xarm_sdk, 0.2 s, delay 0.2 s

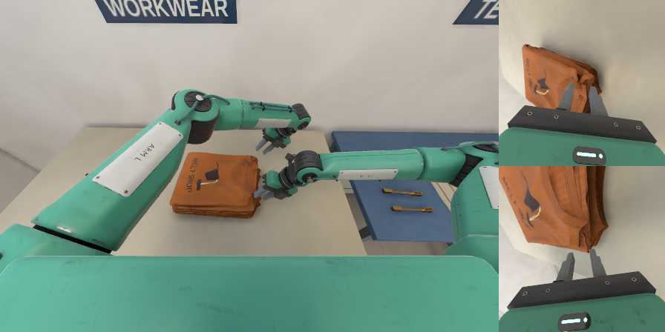R 406 -46 135, -1 57 -82, 0 -82 -57, 30. L 629 -56 137, 0 57 -82, 0 -82 -57, 30. Base. Head 0 53. Camera 131 -2 677, 60 0 -80, 0 -100 0
right.set_servo_cartesian([406.0, -45.7, 134.6, -145.2, 0.5, 0.5])
right.set_gripper_position(235)
left.set_servo_cartesian([628.7, -56.4, 137.1, -145.0, 0.0, 0.2])
left.set_gripper_position(233)
base.move(0.0, 0.0, 0.0)
head.move(0.0, 52.7)

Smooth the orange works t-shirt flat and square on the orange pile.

right.set_servo_cartesian([407.7, -30.6, 129.4, -142.8, 0.6, 0.5])
right.set_gripper_position(289)
left.set_servo_cartesian([627.4, -40.5, 133.5, -142.7, 0.1, 0.2])
left.set_gripper_position(288)
base.move(0.0, -0.2, 0.0)
head.move(0.0, 52.6)
